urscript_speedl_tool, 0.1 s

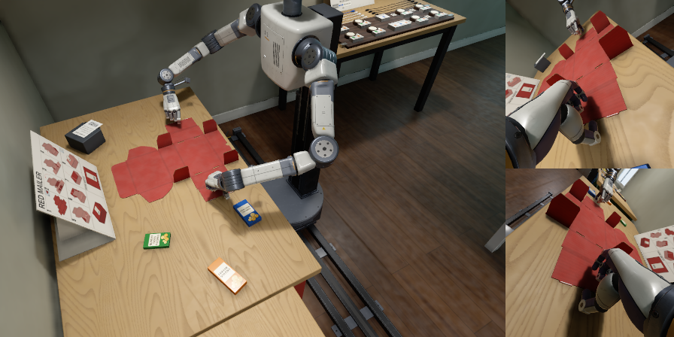R -386 1027 1366, 4 99 -12, 29 -12 -95, 28, tips 16 17 107, 16 76 107, 6 44 75, -10 40 66, -22 39 60. L -144 1027 900, -8 99 10, 60 12 -79, 28, tips 16 -17 106, 16 -76 107, 6 -44 74, -10 -40 66, -22 -39 60. Base. Camera 1041, -1 71 71, 100 1 0

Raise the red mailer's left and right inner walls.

speedl(in_tool([0.002, -0.001, 0.037, 0.00, 0.00, 0.00]), a=5) # right
rq_move(181) # right
set_thumb([0.000, 0.000, 0.000]) # right
set_index([0.000, 0.000, 0.000]) # right
set_middle([0.000, 0.000, 0.000]) # right
set_ring([0.000, 0.000, 0.000]) # right
set_little([0.000, 0.000, 0.000]) # right
speedl(in_tool([0.000, 0.001, 0.035, 0.00, 0.00, 0.00]), a=5) # left
rq_move(180) # left
set_thumb([0.000, 0.000, 0.000]) # left
set_index([0.000, 0.000, 0.000]) # left
set_middle([0.000, 0.000, 0.000]) # left
set_ring([0.000, 0.000, 0.000]) # left
set_little([0.000, 0.000, 0.000]) # left
set_base([0.000, 0.000, 0.00])
